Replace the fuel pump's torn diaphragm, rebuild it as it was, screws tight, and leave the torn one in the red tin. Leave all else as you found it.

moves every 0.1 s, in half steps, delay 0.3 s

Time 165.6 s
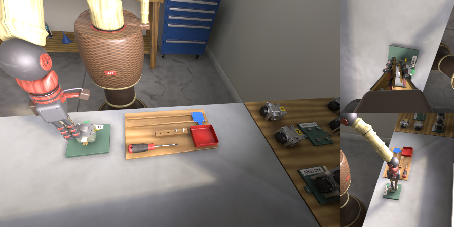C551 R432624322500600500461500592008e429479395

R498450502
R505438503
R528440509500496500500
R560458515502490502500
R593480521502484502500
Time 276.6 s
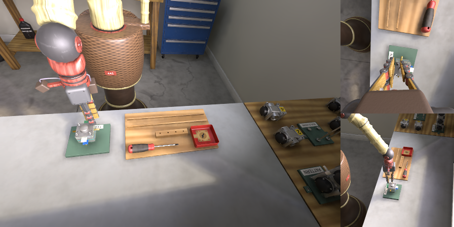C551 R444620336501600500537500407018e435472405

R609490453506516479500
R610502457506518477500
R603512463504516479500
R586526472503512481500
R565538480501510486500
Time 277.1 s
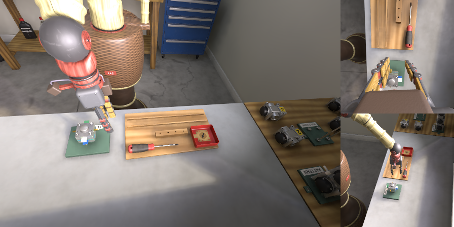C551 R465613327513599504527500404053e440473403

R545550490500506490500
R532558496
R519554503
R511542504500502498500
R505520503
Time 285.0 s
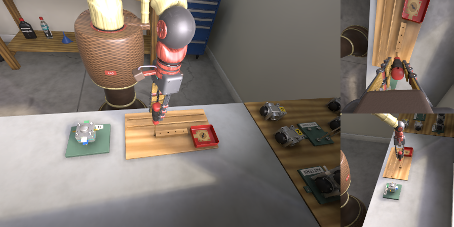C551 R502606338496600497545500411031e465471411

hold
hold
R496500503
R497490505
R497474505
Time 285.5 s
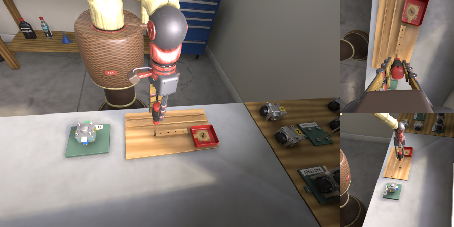C551 R502606338500600499545499411031e462471410

R499444504
R496416503
R486402503500498500500
R472400501502494500500
R441418499502490500500
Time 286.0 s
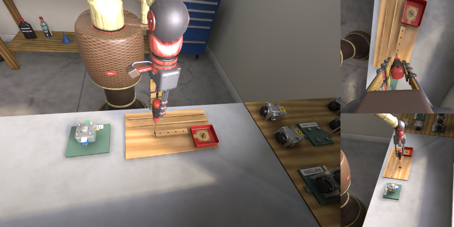C551 R502600338500600499545499411031e461468412

R408444497500484500500
R381472495500480500500
R371486495500478502500
R369496496500478502500
R371498497500478502500
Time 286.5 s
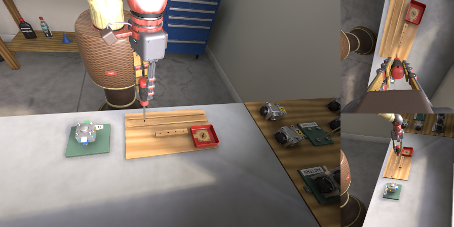C551 R488581337501600499553499415031e452459421

R369498498500478502500
R373498497498478502500
R394508497498482502500
R422518498500488502500
R457524500500494502500
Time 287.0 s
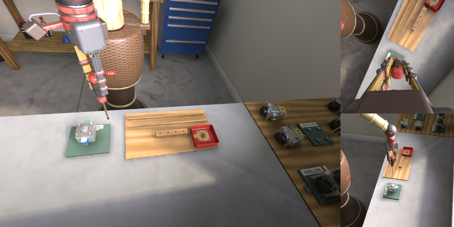C551 R459580336501600500567499426031e439455424

R484524499
R498516502
hold
hold
hold
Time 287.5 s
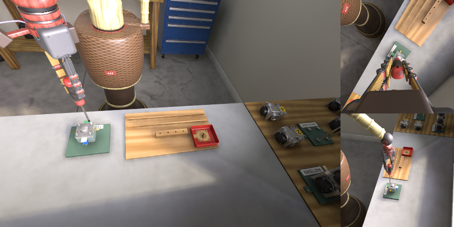C551 R442585335501600500574500432031e433456422

R500498502
R502502502
R502506502
R500508502500508500500
R498504500500548500500
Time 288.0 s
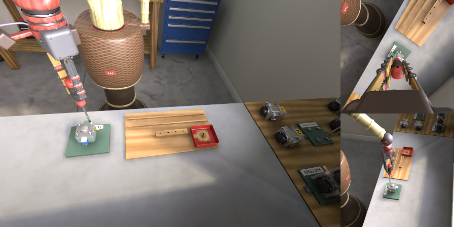C551 R443586335500600500574500432031e433457422

R496502499500594500500
R496502499500622500500
R494500499500628500500
R494500501500626500500
R494500501500626500500
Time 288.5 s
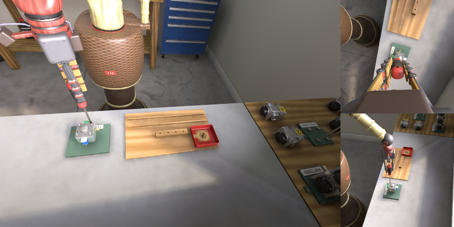C551 R443587335500600500538500408031e433457421

R494500501500628500500
R494500503500628500500
R494500503500628500500
R495500505500626498500
R495500505500626498500
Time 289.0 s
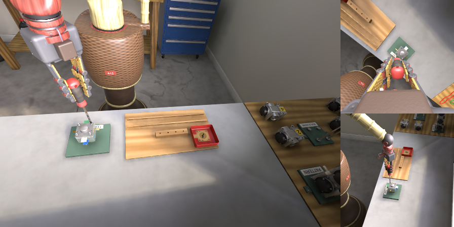C551 R442587334500600500434500425031e433458420

R495500505500628498500
R497500505502628498500
R497500505500628498500
R499500506500628500500
R499500506500628500500
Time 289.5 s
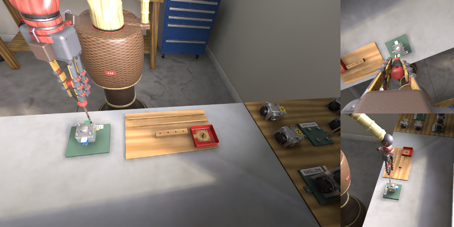C551 R442587335500600500401500516031e433457421

R501500506500626498500
R501500504500626498500
R501500504500628498500
R501500504498628498500
R501500504498628498500
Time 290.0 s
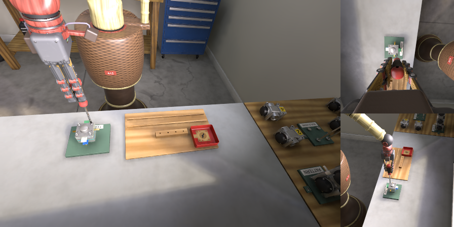C551 R442587335500600500482500598031e433457421

R503498504498618500500
R500492502500578500500
R498488502
R496486503
hold
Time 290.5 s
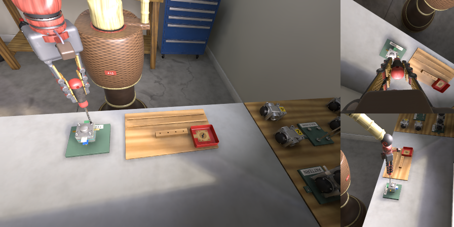C551 R442587336500600500572500569031e433457421

Re502494489
hold
hold
R496498503500452500500
R494496503498402500500
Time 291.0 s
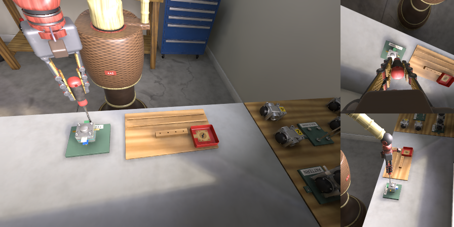C551 R442586336500600500581500558031e433456422

R494496501498376500500
R494496501500374500500
R496496499500374500500
R496498499500374500500
R496496499498374500500
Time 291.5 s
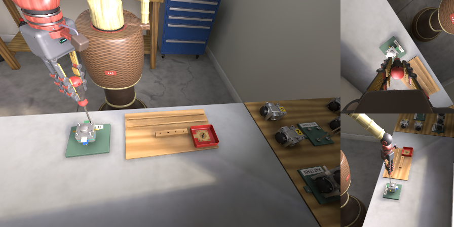C551 R442586336500600499529501596031e433456422

R496496501498372500500
R498496498498372500500
R500496498500374502500
R500498498500374502500
R502496500498372502500
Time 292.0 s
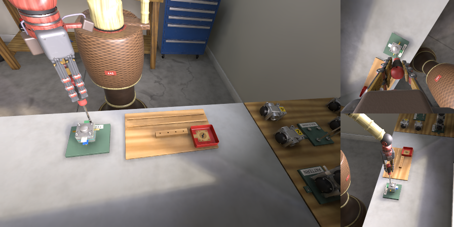C551 R441586335501600499435501576031e432456422

R502496502498372500500
R502494502498374500500
R500496502498374500500
R500496502498374500500
R501496504498374502500
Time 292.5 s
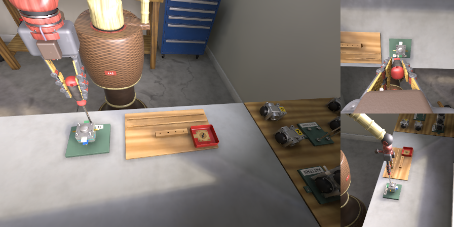C551 R442586335501600499407500463031e433457421

R501496504498372502500
R501498504498372502500
R499498506498374500500
R499496506498374500500
R497496507498382502500
